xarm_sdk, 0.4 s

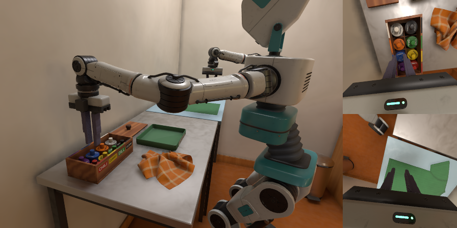R 476 -226 158, 0 0 -100, 84 54 0, 35. L 446 624 90, 0 0 -100, -92 -40 0, 24. Base. Camera -146 898 396, 62 -72 -31, -75 -66 4
right.set_servo_cartesian([475.8, -225.6, 157.9, -179.7, 0.1, 122.8])
right.set_gripper_position(234)
left.set_servo_cartesian([446.4, 624.3, 90.3, -179.9, -0.2, -66.5])
left.set_gripper_position(157)
base.move(0.0, 0.0, 0.0)

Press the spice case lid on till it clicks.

right.set_servo_cartesian([476.0, -225.8, 157.6, -179.7, 0.1, 122.8])
left.set_servo_cartesian([491.8, 547.1, 106.8, -179.8, -0.2, -66.5])
left.set_gripper_position(229)
